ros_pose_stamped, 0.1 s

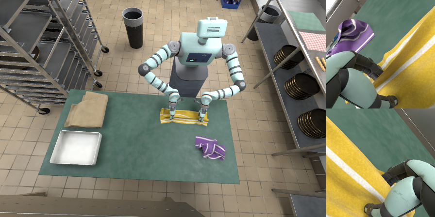R 547 -217 14, -1 0 -100, 99 -12 -1, 32, tips 13 19 104, 18 62 105, 4 65 105. L 565 19 14, -1 1 -100, -100 5 1, 36, tips 13 -17 104, 18 -65 105, 4 -68 105. Base. Camera 1022 -376 1147, -43 7 -90, 2 100 7
right_pose: {position: {x: 0.5472, y: -0.2169, z: 0.0136}, orientation: {x: -0.750, y: -0.662, z: 0.003, w: 0.004}}
right_gripper: {position: 0.0323}
right_thumb: {thumb_x: 0.0126, thumb_y: 0.0185, thumb_z: 0.1042}
right_index: {index_x: 0.0175, index_y: 0.0618, index_z: 0.1053}
right_middle: {middle_x: 0.0038, middle_y: 0.0650, middle_z: 0.1049}
left_pose: {position: {x: 0.5649, y: 0.0186, z: 0.0137}, orientation: {x: 0.688, y: -0.726, z: -0.006, w: 0.002}}
left_gripper: {position: 0.0360}
left_thumb: {thumb_x: 0.0126, thumb_y: -0.0175, thumb_z: 0.1044}
left_index: {index_x: 0.0177, index_y: -0.0646, index_z: 0.1054}
left_middle: {middle_x: 0.0036, middle_y: -0.0675, middle_z: 0.1047}
base: {forward: 0.0000, left: 0.0000, turn_left: 0.000}

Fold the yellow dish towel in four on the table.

right_pose: {position: {x: 0.5470, y: -0.2172, z: 0.0196}, orientation: {x: -0.750, y: -0.661, z: 0.006, w: 0.007}}
right_gripper: {position: 0.0318}
right_thumb: {thumb_x: 0.0125, thumb_y: 0.0189, thumb_z: 0.1044}
right_index: {index_x: 0.0176, index_y: 0.0618, index_z: 0.1055}
right_middle: {middle_x: 0.0038, middle_y: 0.0647, middle_z: 0.1053}
left_pose: {position: {x: 0.5656, y: 0.0189, z: 0.0199}, orientation: {x: 0.688, y: -0.726, z: -0.008, w: 0.003}}
left_thumb: {thumb_x: 0.0128, thumb_y: -0.0182, thumb_z: 0.1048}
left_index: {index_x: 0.0175, index_y: -0.0636, index_z: 0.1052}
left_middle: {middle_x: 0.0036, middle_y: -0.0671, middle_z: 0.1048}
base: {forward: 0.0001, left: -0.0001, turn_left: 0.000}
